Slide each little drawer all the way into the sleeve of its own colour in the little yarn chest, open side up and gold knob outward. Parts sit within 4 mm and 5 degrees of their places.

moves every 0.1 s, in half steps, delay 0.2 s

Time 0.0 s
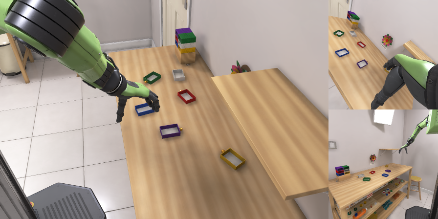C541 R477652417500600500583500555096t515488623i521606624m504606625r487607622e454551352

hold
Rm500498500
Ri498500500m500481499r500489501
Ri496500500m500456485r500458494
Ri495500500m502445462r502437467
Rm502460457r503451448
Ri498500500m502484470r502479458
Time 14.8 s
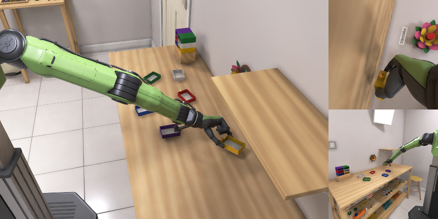C541 R559713449567547443561509579032t515514624i515578625m506545564r490542557e469634429

R450498605487470506500t499507499
R449500600490470506500
R449496603493470505500
R449490607494468506500
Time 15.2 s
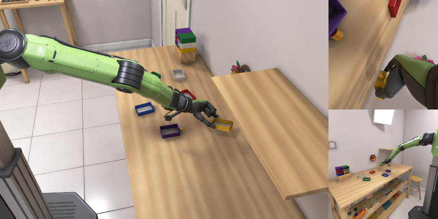C541 R549712473578544455540520589032t515514624i515578625m506545564r490542557e471630434

R449486607497466505500
R448482604497466505500
R445480602499464506500
R437482595499460506500
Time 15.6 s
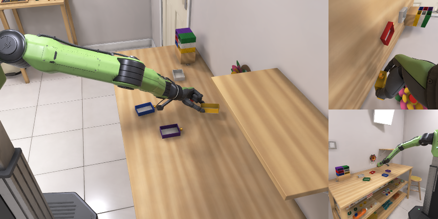C541 R538709496585546473517525595032t514514624i515578625m506545564r490542557e471629437

R429484590496458507500
R419488580494458506500
R409494565493460508500
R414498547492466507500
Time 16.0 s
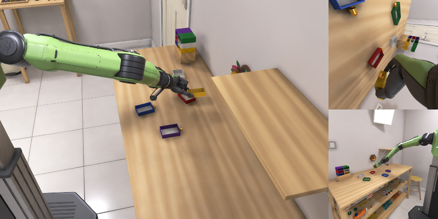C541 R524706516587549498487528595032t514514624i515578625m506545564r490542557e472626441

R431500531493474505500
R455502518496484502500
R480502507t501508500
hold
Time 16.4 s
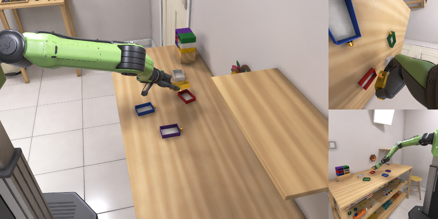C541 R509706525584552512467531589032t514514624i515578625m506545564r490542557e472622444

hold
hold
hold
B503500501
B511500502
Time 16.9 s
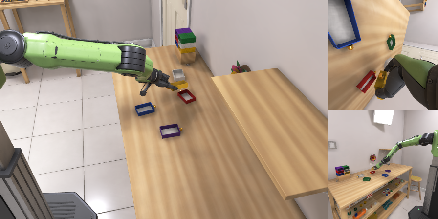C541 R508706525584553513467531589032t515514624i515578625m506545564r490542557e472622443

B523500503
R499502506 B536500505
B547500507
B555500508
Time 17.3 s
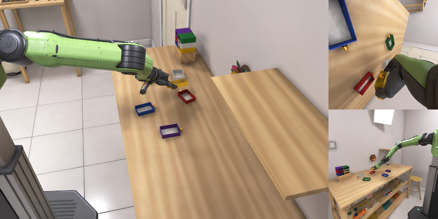C541 R507705531584553513467531589032t515514624i515578625m506545564r490542557e472622453

B561501509
B565501510
B565501508
B563500507
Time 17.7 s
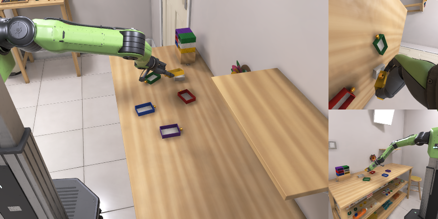C541 R503706560584553516464531588032t515514624i515578625m506545564r490542557e470622482

B559500507
B553500508
B544500507
B533500505
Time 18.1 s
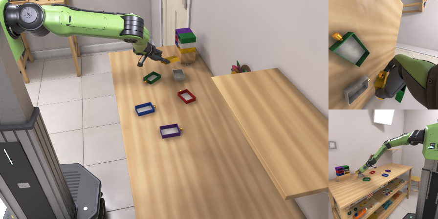C541 R499706590583553517463531587032t515514624i515578625m506545564r490542557e467622510

B521500503
hold
hold
R499498497500498500500
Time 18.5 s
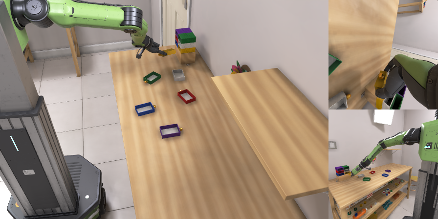C541 R496706605583553518461531587032t515514624i515578625m506545564r490542557e466622521

hold
hold
R501498510509506505500
R503496515519514511500
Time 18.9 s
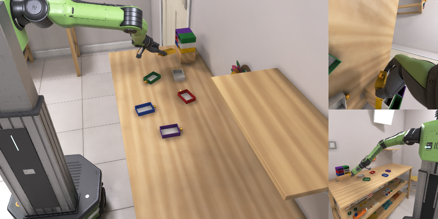C541 R496706604583553519461531586032t515514624i515578625m506545564r490542557e466622521

R505494524528522516500
R505496535531526518500
R506498538528524516500
R506500534519518511500
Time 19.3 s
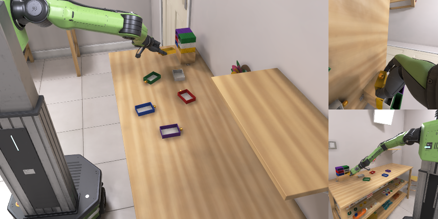C541 R497705608580557517470515594032t515514624i515578625m506545564r490542557e464634516

R504498521511510504500
hold
hold
hold
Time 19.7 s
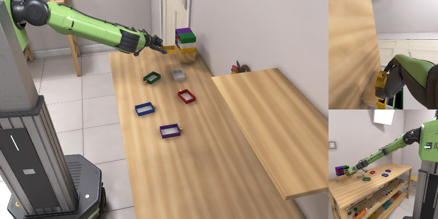C541 R498705614578561515480501598032t515514624i515578625m506545564r490542557e461643516

R514500504501498498500
R529502505502496497500
R527502504502496497500
R519502504
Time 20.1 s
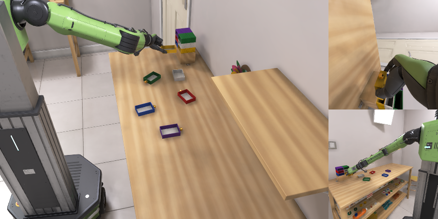C541 R500705614578560516479501598032t515514624i515578625m506545564r490542557e460644517

R512500503
R511500502501500498500
R512500503500500496500
R514502504
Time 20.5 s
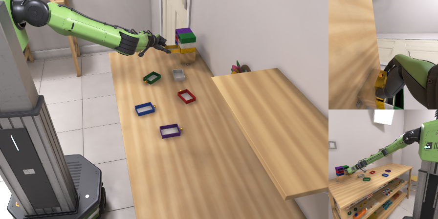C541 R504706615579559518478500597032t515514624i515578625m506545564r490542557e460645518

R510500503501498498500
hold
hold
R498500499
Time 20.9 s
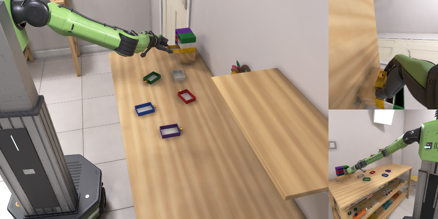C541 R506706615580558519477500597032t515514624i515578625m506545564r490542557e459646518

hold
hold
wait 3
R513502501501502498500
R527504504502502497500
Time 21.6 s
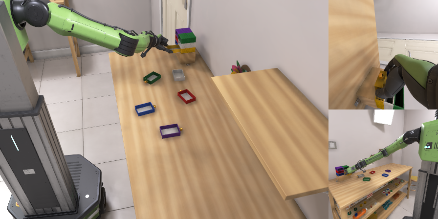C541 R506706615580558519477500597032t515514624i515578625m506545564r490542557e459646518

R533504507503500495500
R530504508501500494500t500506500i501494500
R518500506t500502500i500498500
Rt500499500i500501500
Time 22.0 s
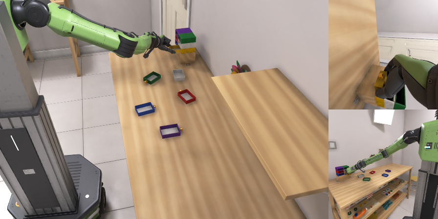C541 R512707616581555519477500597032t515514624i515578625m506545564r490542557e457650520

Rt500498500i500502500
R502500501t500497500i500503500
Rt500496500i500504500
Ri500505500m500499504r500499504
